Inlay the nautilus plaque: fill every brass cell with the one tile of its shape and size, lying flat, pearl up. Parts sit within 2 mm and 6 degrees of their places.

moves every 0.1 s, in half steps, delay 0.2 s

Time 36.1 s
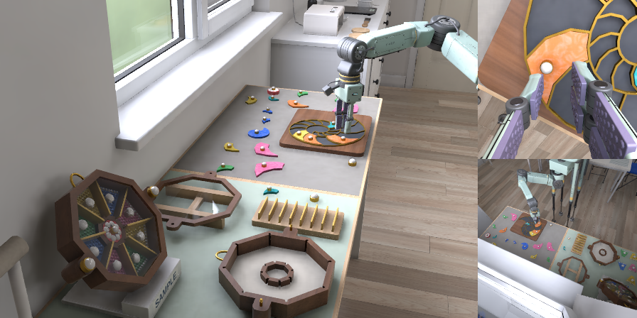C527 R589667656500600500467500595030e673606695

R532496618500464500500
R530500617502464499500
R529502615502464499500
R531502614502464499500
R532502616500464500500
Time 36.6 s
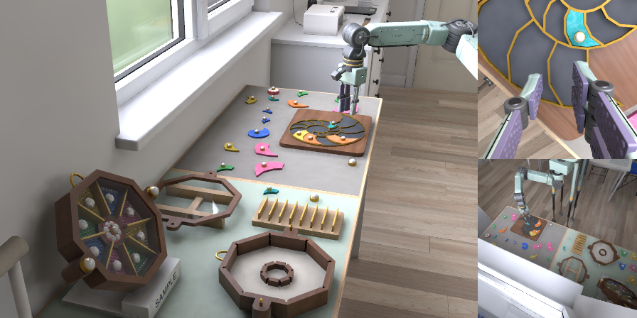C527 R597665686500600500439500580030e688610698

R531510614500464500500
R527520609502464499500
R525528595502470499500
R519532572502476499500
R510532545503484501500
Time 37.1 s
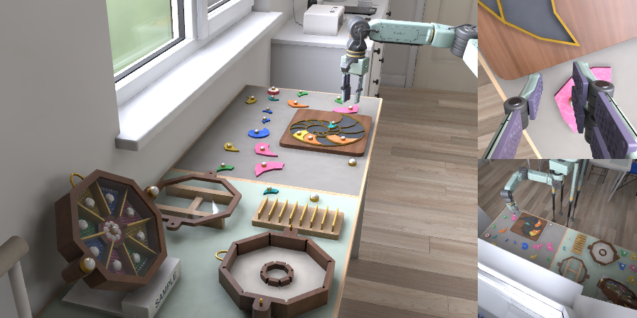C527 R606668716500600499417501556030e694615700

R504528524503492501500
R501516508
hold
R499500498
hold
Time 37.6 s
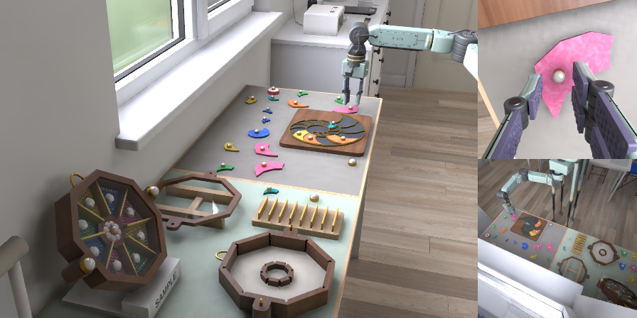C527 R608675725500600500412500548030e695619700

R500502500
R498510501
R498518501
R498520501
R500518500
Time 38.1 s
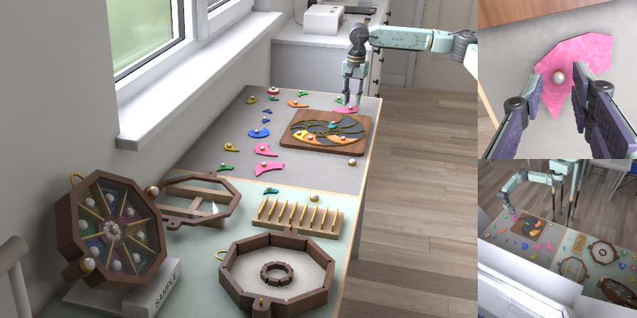C527 R608677725500600500412500548030e695619700

R499514498
R500508500
hold
R500500500
R500500500500500500470
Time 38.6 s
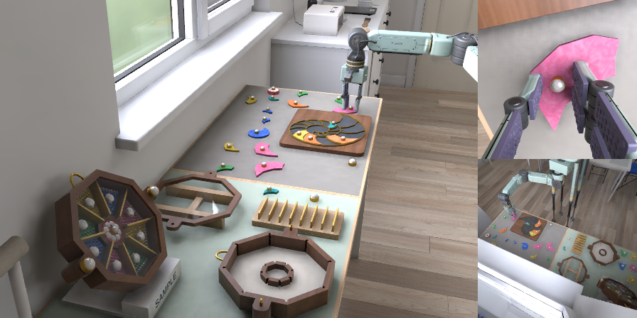C527 R608680725500600500412500548030e695621700

hold
hold
hold
hold
hold
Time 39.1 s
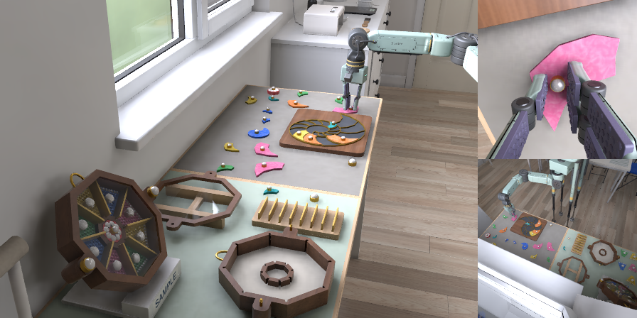C527 R608680725500600500412500548014e695621700

hold
hold
hold
hold
R500484500
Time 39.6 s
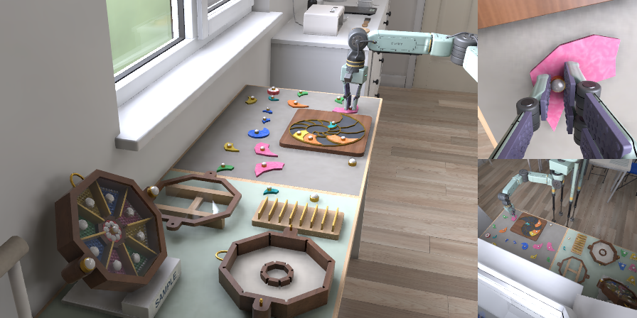C527 R608680725500600500412500548013e695621700

R499464498
R499442492500496500500
R496434480500486500500
R488444445500462500500
R481466409499440498500
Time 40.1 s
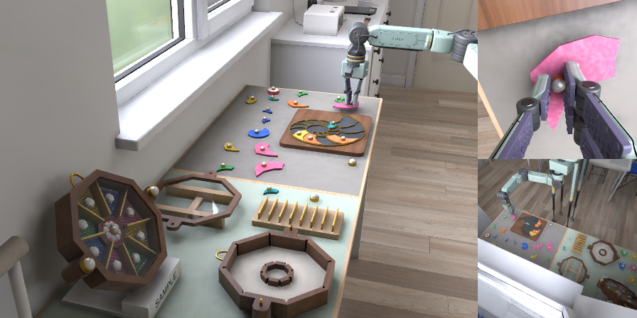C527 R607669723499600500410499544013e695616700

R476488394499428498500
R476500394500428500500
R479512404498436501500
R485520427497450499500
R488526451497466499500
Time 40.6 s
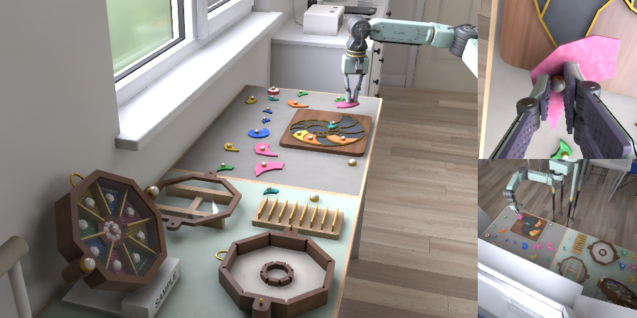C527 R602665700500600501400500490013e692614699

R493524471500482500500
R498514488500492500500
hold
hold
hold
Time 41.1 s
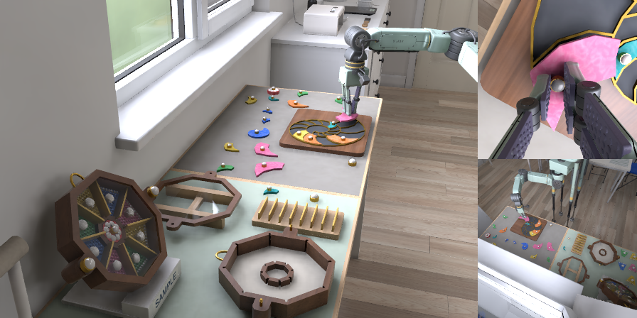C527 R600670690500600500405501468013e689617700

R499508503
R499514503
R499518503
R501516502
R500514500
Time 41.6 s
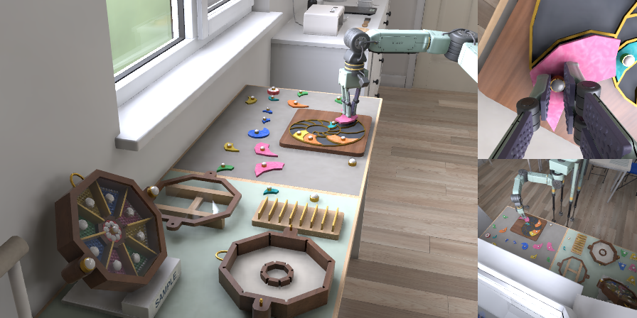C527 R600673691500600500405500469013e689618700

R500510500
R500508500
R500508500
hold
R500502500
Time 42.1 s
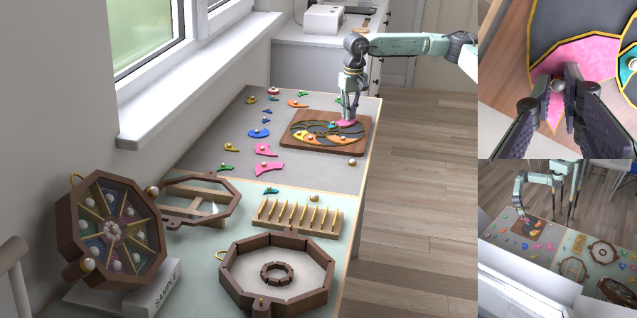C527 R600676691500600500405500469013e689619700

hold
hold
R500502500500500500510
R500502500500500500507
hold
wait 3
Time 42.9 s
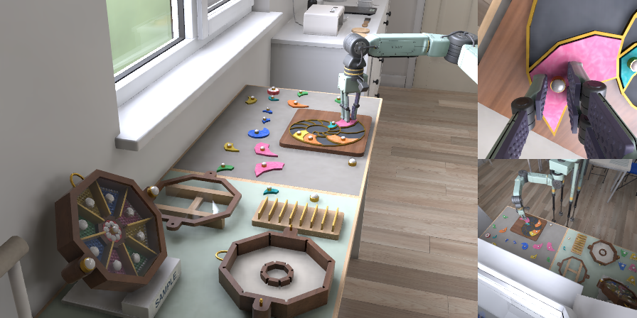C527 R600676691500600500405501469020e689619700

R500490500
R500478500
R500464500e502492499
R500458500500500500510e497490499
R500464500e499486498
R500474500
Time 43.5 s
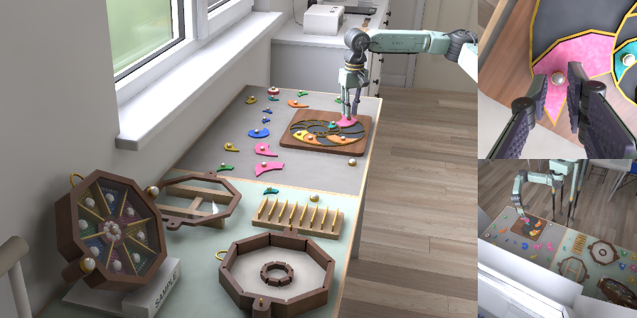C527 R600669691500600500405500469020e689617700

R500486500
hold
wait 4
B501503500
B502507499
B504511498
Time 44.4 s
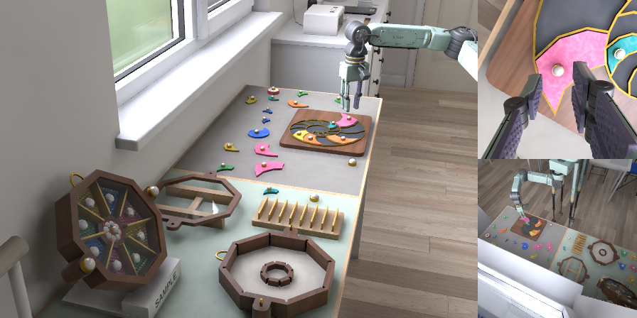C527 R600666691500600500405500469030e689616699

B505514498
B506517498
B507520497
B508523497
B509527497
